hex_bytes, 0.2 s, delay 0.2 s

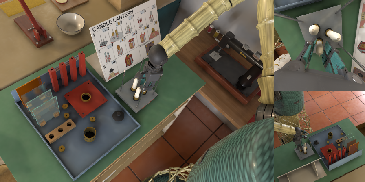R 210 963 626, -2 100 0, -25 0 97, 29. Base. Camera 1056, 14 85 51, 99 -17 0

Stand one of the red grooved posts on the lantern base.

8037FC6A5800800800BC7800800800
